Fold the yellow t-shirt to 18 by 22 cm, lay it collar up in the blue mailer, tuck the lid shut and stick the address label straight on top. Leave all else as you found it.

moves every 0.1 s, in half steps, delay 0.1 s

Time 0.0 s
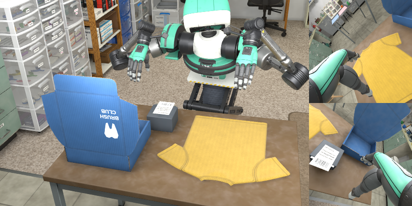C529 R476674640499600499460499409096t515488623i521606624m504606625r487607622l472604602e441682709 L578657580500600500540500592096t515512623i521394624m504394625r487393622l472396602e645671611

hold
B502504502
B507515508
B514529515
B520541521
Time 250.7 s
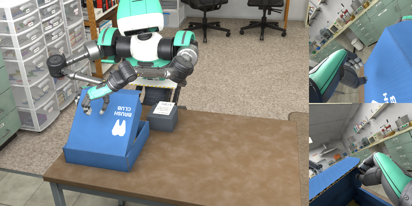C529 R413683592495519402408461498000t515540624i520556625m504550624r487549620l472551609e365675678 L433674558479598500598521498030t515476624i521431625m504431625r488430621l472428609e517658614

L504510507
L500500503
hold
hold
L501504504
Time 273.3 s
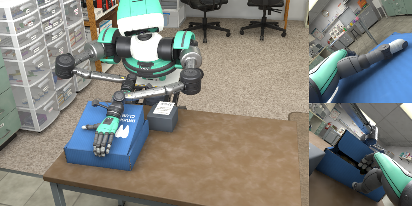C529 R452709605485573433485432429051t515514625i521580625m504580626r487579621l472581610e381668659 L437712545489594468530534589057t622484547i520411625m504413626r487407621l472409608e530672612

Lt499498502
Rm500501500 Lt500497501
L500506503t500495500
L500508503497502500500
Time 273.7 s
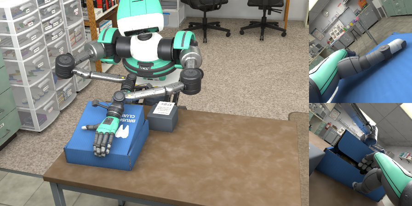C529 R452709605485573433485432429051t515514625i521580625m504579625r487579621l472581610e380668659 L437712545489594468530534589055t622482549i520411625m504413626r487408621l472409608e530672612

L500510503t500503500l495499500
L500512503497500500500t500506500
L500512503496500501500t500510500
Rm500502500 L498514504t499512501
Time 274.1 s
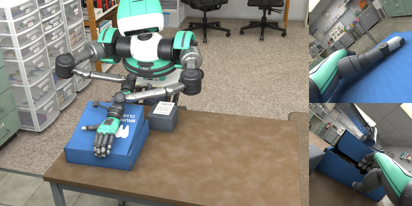C529 R452709605485573433485432429050t515514625i521580625m504579625r487579621l472581610e380668659 L437713544488593466530536588052t622479546i520411625m504413626r487408621l469409608e530673612

L498516504t499513501
Rm500504500 L498516504496502498500t498514503
Rm500505501 L498516504493502498500t499510503
hold
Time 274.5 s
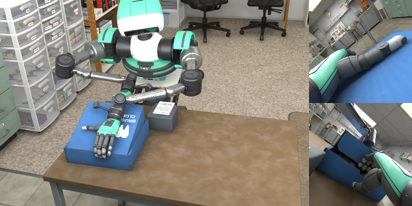C529 R452709605486573433485432428049t515514625i521580625m504577625r487579621l472581610e380668659 L437714544486593465529537588054t623482542i520412625m504415626r487408621l467408608e531674612

Rm500506501
Rm500507501
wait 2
Rm500507501 Lt496506518
Rm500507500 Lt495503519
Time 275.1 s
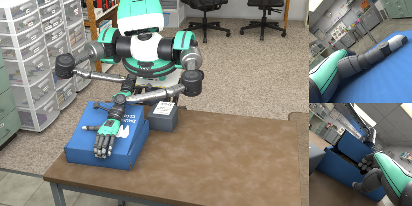C529 R452709605486573434485432428050t515514625i521580625m504578625r487579621l472581610e380668659 L437714544486592465528538588054t623483541i520412625m504415626r487408621l467408608e531675612

Rm499508500 Lt495502519
Lt496502516
Lt497503512
L501516502t498505510
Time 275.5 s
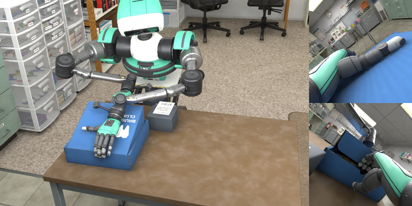C529 R452709605486573434485432428051t515514625i521580625m504579625r487579621l472581610e380668659 L436714545485592465528538588052t622480546i519412625m504414626r487408621l467408608e531675612

Lt498506509
hold
Rm500506501
hold
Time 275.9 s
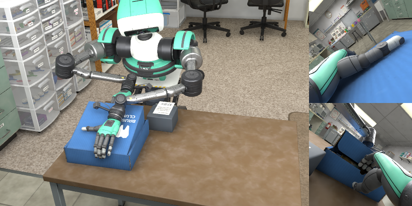C529 R452709605486573434485432428051t515514625i521580625m504580625r487579621l472581610e380668659 L436714544485592465528538588050t622478545i519412625m504415626r487408621l467408608e531675612

hold
R499498498
R500498500 L500516503492502494500
R501498502 L500516503490502495500
R501498502m500505500 L500516503490502495500
Rm500504500e502492499 L500516503490502495500
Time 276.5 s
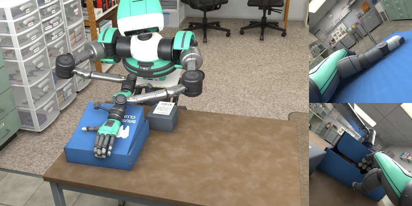C529 R452709605486573434484432428051t515514625i521580625m504580626r487579621l472581610e381668659 L436714544484592463528540587050t622478546i519412625m504415626r487408621l467408608e531675612

R499496498 L500516503489502496500
R499496498 L500518503489502496500
Rm501505501 L500518503489502496500
R499498498 L500518503489502496500
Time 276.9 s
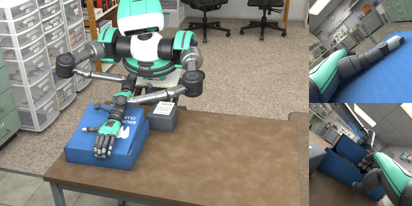C529 R452709606486573434485432428050t515514625i521580625m504579625r487579621l472581610e381667659 L436714544484590460528543586050t622478546i519411625m504415626r487408621l467408608e532676613

R500498500m500506501 L500518503486502496500
R500496500 L500518503486502496500
R500496500m500508501 L500520503487502498500
hold
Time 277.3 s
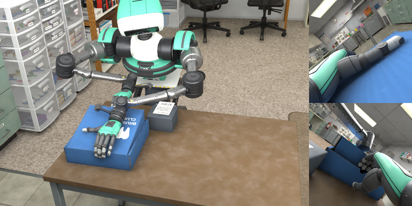C529 R452709607486573434485432428049t515514625i521580625m504577625r487579621l472581610e381667659 L436715544483588457527547584050t622478546i519411625m504415626r487408621l467408608e532677613

R499498498m500509500
Rm500510500
Rm499510500
Rm499511501
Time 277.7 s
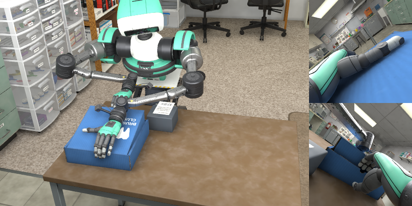C529 R453709607486573434485432428050t515514625i521580625m504577625r487579621l472581610e381668659 L436715544482588456527547584050t622478546i519411625m504415626r487408621l467408608e533677613

R497496497
R497494500 L500518503490502495500
R498494501m500511501 L500518503489502496500
R500494503 L500518503487502498500
R502496506 L501520502487500498500
